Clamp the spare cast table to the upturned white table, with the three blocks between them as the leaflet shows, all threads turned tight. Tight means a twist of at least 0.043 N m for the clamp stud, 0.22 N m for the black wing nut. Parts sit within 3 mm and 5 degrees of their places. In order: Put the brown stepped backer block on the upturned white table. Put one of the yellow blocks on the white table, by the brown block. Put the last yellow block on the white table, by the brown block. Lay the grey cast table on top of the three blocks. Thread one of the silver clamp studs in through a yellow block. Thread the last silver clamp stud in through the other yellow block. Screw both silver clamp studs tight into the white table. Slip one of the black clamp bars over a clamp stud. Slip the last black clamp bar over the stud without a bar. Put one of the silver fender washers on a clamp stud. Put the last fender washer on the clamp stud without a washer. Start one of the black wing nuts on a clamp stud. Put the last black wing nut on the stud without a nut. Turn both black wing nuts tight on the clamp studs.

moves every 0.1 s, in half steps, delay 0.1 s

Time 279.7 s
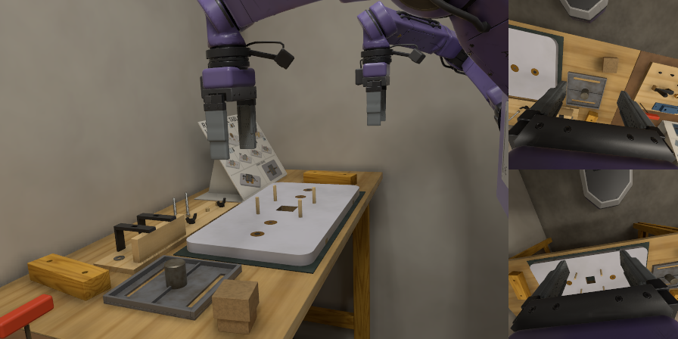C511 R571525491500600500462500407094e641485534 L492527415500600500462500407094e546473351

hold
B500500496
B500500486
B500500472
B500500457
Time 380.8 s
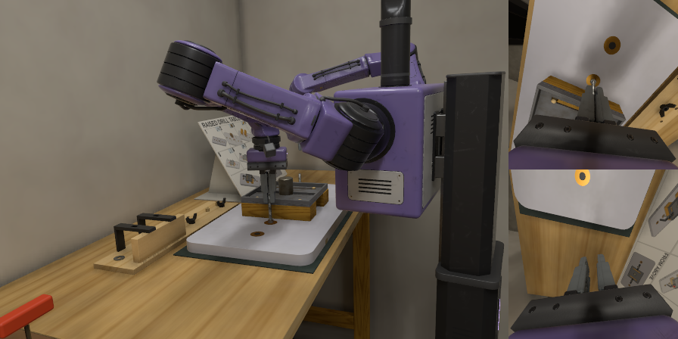C511 R541558616500600499400500501018e621486596 L506572500500600500403500523006e475494426

L496500498500656500500
L496500498500654500500e482554496
L496500498500654500500
L496500500500654500500e485554495
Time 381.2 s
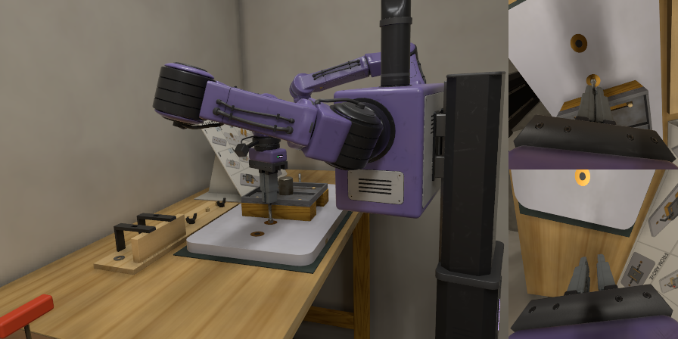C511 R541558616500600499400500501018e621486596 L507572500500600500449500586006e472502425

L496500500500656500500
L496500500500656500500e487556499
L496500500500656500500
L496500500500656500500
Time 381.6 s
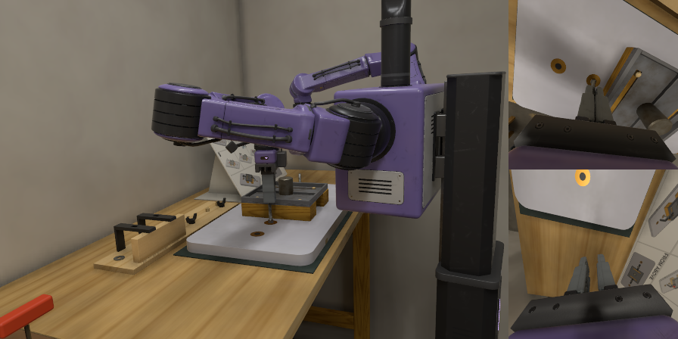C511 R541558616500600499400500501018e621486596 L507572500500600500527501596006e470510425

L496500500500656500500e493554501
L497500501500656500500
L497500501500656500500
L498500499500656500500e497552503
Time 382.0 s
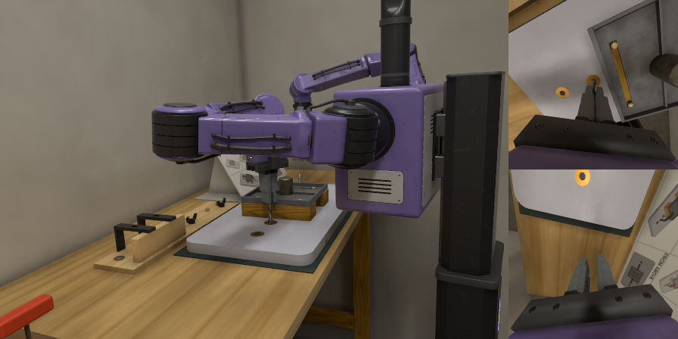C511 R541558616500600499400500501018e621486596 L506572500500600500588500547006e469518425

L498500499500656500500
L498500499500656500500e500556509
L498500499500656500500
L496502498500656500500
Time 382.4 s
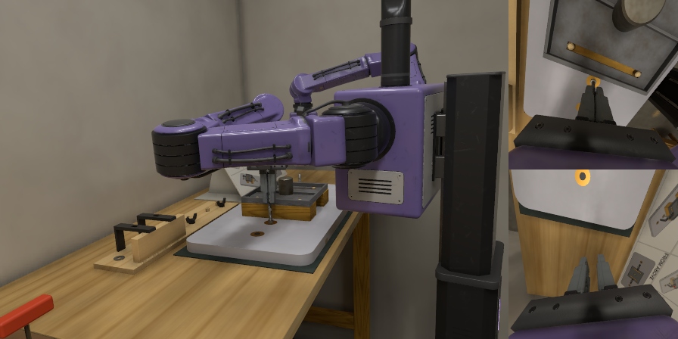C511 R541558616500600499400500501018e621486596 L506572500500600500595500469006e468525426

L496502498500648500500e504552506
L497502501500610500500
L497502501500568500500
hold
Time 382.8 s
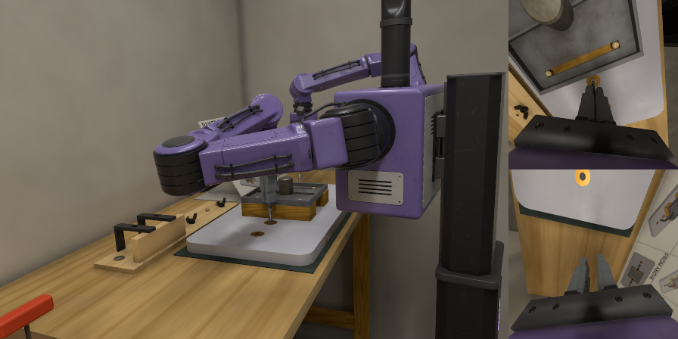C511 R541558616500600499400500501018e621486596 L506572500500600500556500417006e469533427

hold
hold
hold
L499502502500498500512
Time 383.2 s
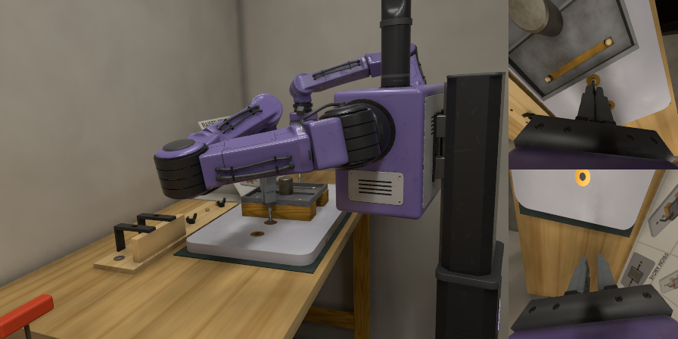C511 R541558616500600499400500501018e621486596 L506572500500600500544500410006e469534427

hold
hold
L502500501500500500500
L503498499
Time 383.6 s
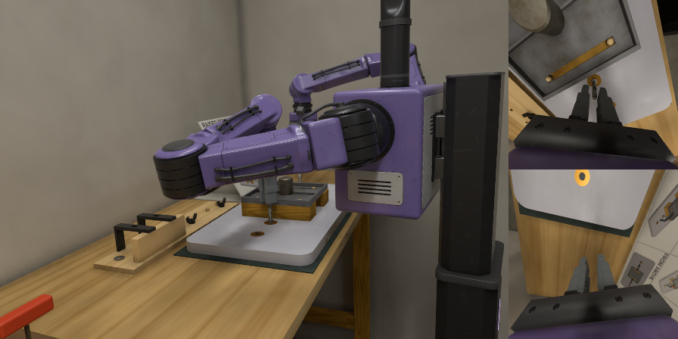C511 R541558616500600499400500501018e621486596 L506572500500600500545500411018e469534427

L503490499
L499480497500498500500
L489458495500490500500
L472440490500476500500
